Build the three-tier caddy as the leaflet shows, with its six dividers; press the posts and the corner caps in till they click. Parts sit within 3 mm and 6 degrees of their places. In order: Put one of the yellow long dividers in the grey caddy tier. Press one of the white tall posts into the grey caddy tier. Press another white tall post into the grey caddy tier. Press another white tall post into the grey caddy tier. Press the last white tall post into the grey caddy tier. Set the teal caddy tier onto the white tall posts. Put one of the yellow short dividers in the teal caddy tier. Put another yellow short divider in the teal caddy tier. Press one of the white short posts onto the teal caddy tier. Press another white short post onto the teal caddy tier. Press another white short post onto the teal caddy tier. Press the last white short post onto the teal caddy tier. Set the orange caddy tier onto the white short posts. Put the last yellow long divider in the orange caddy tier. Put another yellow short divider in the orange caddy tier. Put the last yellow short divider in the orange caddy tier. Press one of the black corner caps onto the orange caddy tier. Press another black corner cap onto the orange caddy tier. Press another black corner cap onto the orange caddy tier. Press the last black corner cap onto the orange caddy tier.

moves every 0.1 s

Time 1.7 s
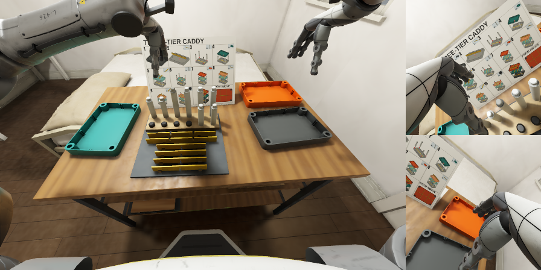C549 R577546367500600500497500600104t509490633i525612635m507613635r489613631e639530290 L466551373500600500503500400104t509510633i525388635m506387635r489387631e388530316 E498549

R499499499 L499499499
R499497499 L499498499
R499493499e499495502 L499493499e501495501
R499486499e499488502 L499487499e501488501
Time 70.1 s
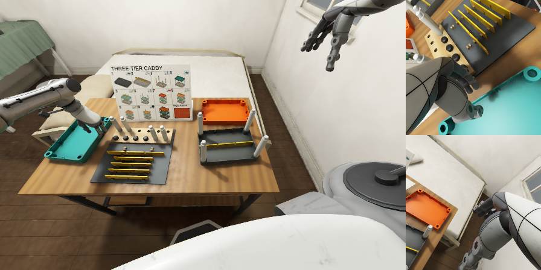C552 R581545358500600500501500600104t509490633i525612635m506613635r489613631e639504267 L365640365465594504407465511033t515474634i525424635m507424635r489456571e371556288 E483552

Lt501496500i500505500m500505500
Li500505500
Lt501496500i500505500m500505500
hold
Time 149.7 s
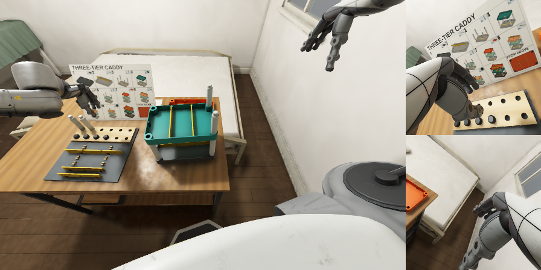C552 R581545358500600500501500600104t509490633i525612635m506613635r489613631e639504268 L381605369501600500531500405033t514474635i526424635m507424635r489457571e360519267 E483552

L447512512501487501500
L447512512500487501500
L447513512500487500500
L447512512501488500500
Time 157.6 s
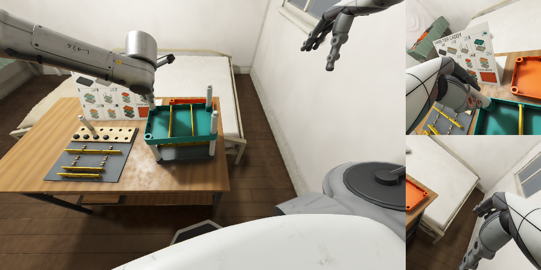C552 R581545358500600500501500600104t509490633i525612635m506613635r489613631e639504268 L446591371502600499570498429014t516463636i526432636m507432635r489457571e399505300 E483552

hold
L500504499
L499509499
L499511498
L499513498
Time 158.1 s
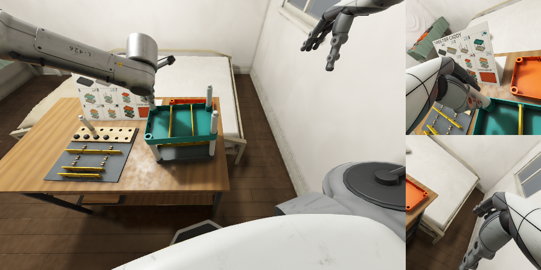C552 R581545358500600500501500600104t509490633i525612635m506613635r489613631e638504268 L446592372502600500570499429014t516463636i526432636m507432635r489457571e399506301 E483552

L499513499
hold
L499506498
L499501498
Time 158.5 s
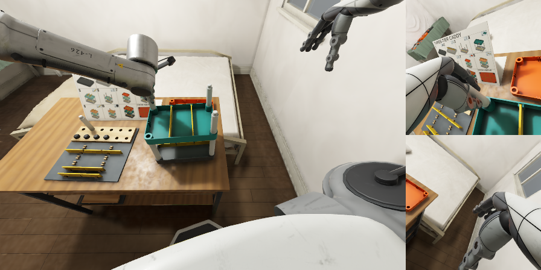C552 R581545359500600500501500600104t509490633i525612635m506613635r489613631e638504269 L446592372502600500570499429014t516462636i527432635m507431635r489457571e399507302 E483552

L499500499
hold
hold
hold
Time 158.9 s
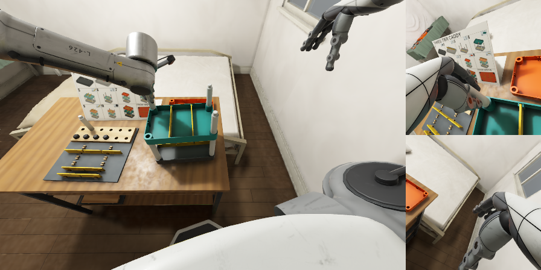C552 R581545358500600500501500600104t509490633i525612635m506613635r489613631e639504268 L446592372502600499570498428014t516462636i527432635m508431635r489457571e399506301 E483552

Lt502491497i498512496m499512495
Lt501497499i499504499m500504499
Lt500499500i500499500m500499500
L500498497t500499500e503497500
L500486497t500499500i500498500m500498500e503490497
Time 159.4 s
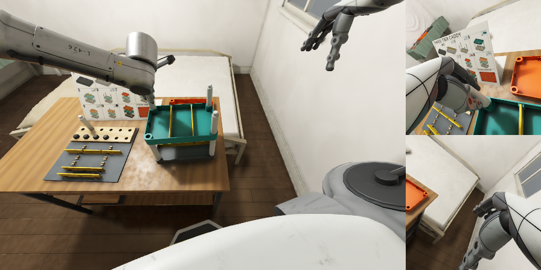C552 R581545358500600500501500600104t509490633i525612635m506613635r489613631e639504268 L446592371502600499570498429019t516465636i527430636m507430636r489457571e399506300 E483552

L499471498m500499500e501484493
L499456499t500502500i500498500m500498500e501478489
L495454499500501500500t499506499i499494500m500494500e499478486
L477471500500504500500t498512497i499491500m500491500
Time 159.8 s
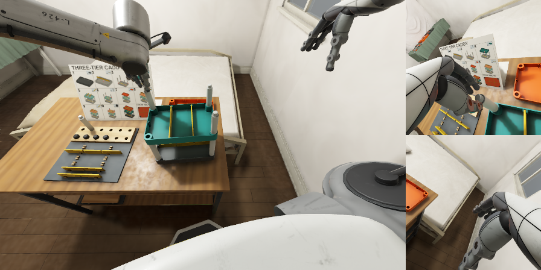C552 R581545358500600500501500600104t509490633i525612635m506613635r489613631e638504268 L445575372502600500569498428027t515468636i526425636m507425636r489457571e398497296 E483552

L456495502500508500500t499509498m500492500
L443513503500510500500t499505499i500497500m499497500
L442518503500511500500t500501500i500501500e462517480
L444518503501511500500t500499500i500502500m500502500e466516479
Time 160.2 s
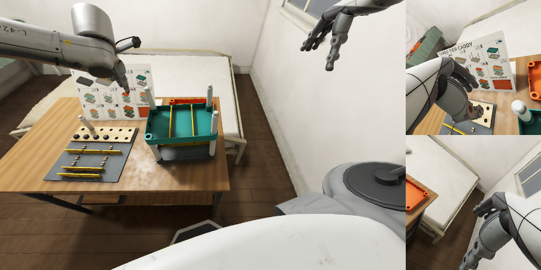C552 R581545358500600500501500600104t509490633i525612635m506613635r489613631e639504268 L423580373502600499558498418038t514476634i526421636m507420636r489457571e384501287 E483552

L446517502501511500500i500503500m500503500
L446517502501510501500m500503500
L445517503501510501500i500502500m500503500
L444518503501510500500e477517481
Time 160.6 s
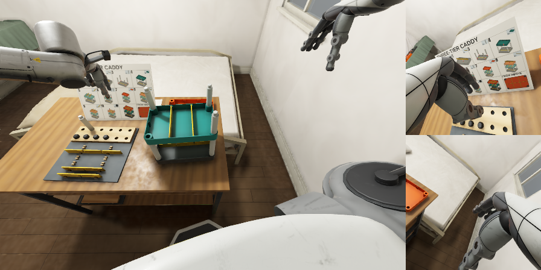C552 R581545358500600500501500600104t509490633i525612635m506613635r489613631e639504267 L401587375501600499545499411034t514475634i526424636m507424636r489457571e371508278 E483552

L444518503500510500500e480515482
L444517503501511500500e483515485
L445517502501511500500e486515487
L445517502501510500500e489515491
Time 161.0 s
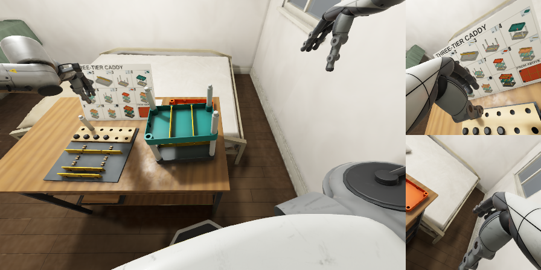C552 R581545358500600500501500600104t509490633i525612635m506613635r489613631e639504267 L378595377500600499530499405034t514475634i526424636m507424636r489457571e364514271 E483552

L446517503501510500500e492515496
L446520503501510500500e494517500
L449525502501509500500e496521505
L457532502501508501500e499523509
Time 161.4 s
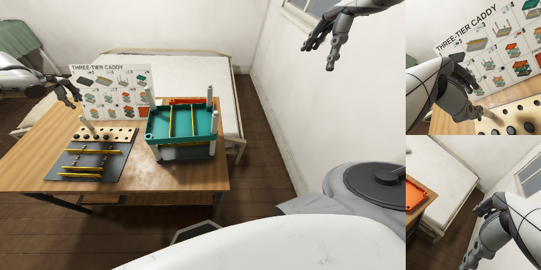C552 R581545358500600500501500600104t509490633i525612635m506613635r489613631e639504268 L357604379501600499517499401034t514475634i526424636m507424636r489457571e361521270 E483552

L467537502501506501500
L481535501501504501500
L492527500
L498513499
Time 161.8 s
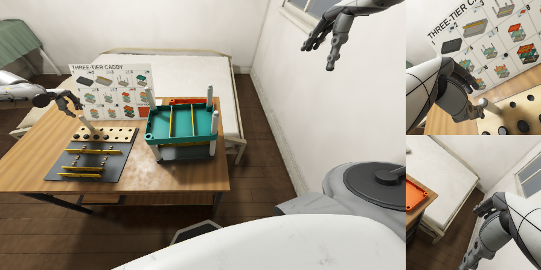C552 R581545358500600500501500600104t509490633i525612635m506613635r489613631e639504267 L350618379500600500512500401034t514475634i526424636m507424636r489457571e361530273 E483552

hold
hold
hold
L501511499
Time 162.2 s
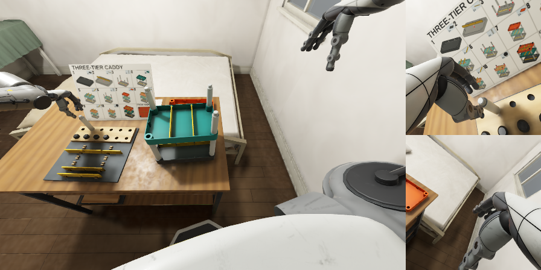C552 R581545358500600500501500600104t509490633i525612635m506613635r489613631e639504267 L350618379500600500512500401034t514475634i526424636m507424636r489457571e361531274 E483552

L501522499
L501532499
L500534499e505520511
L500531499
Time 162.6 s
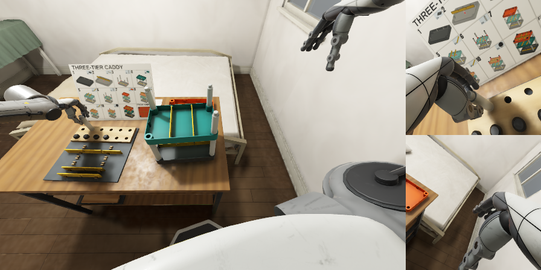C552 R581545358500600500501500600104t509490633i525612635m506613635r489613631e639504267 L350631379500600500512500401034t514475634i526424636m507424636r489457571e362537276 E483552

L500523498
L501512498
hold
hold
L500498499
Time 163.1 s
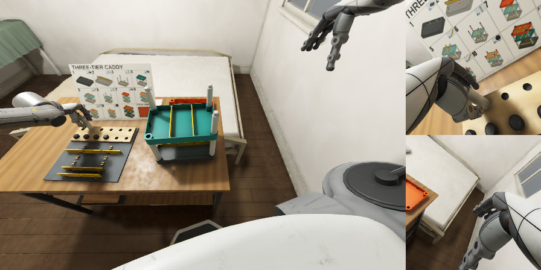C552 R581545358500600500501500600104t509490633i525612635m506613635r489613631e639504267 L350636379500600500512500401034t514475634i526424636m507424636r489457571e363541278 E483552

hold
hold
Lt501492500i499508500m500507500
Lt503480499i500511499m500512498
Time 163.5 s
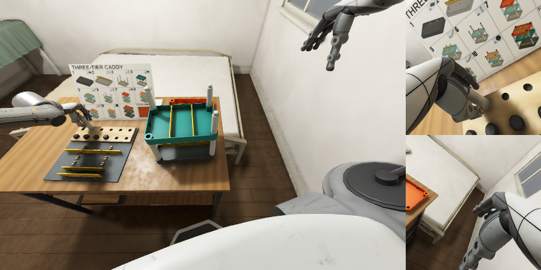C552 R581545358500600500501500600104t509490633i525612635m506613635r489613631e639504267 L350636379500600500512500401030t515473634i526426636m507426636r489457571e363541278 E483552

Lt504480498i500511498m500512497
Lt503483498i499512497m499513496
Lt505474493i498512497m499514495
Lt506470491i498512497
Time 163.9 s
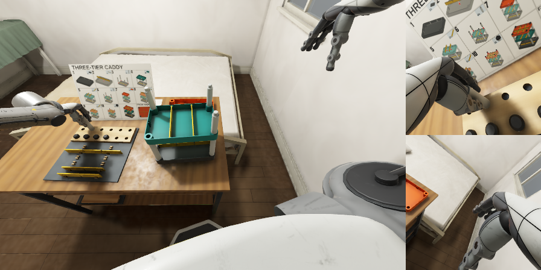C552 R581545358500600500501500600104t509490633i525612635m506613635r489613631e639504268 L350636379500600500512500401015t516465636i526434635m507433635r489457571e363541278 E483552

Lt506468489i497514496
Lt507467488
Lt507466487i497515495
hold
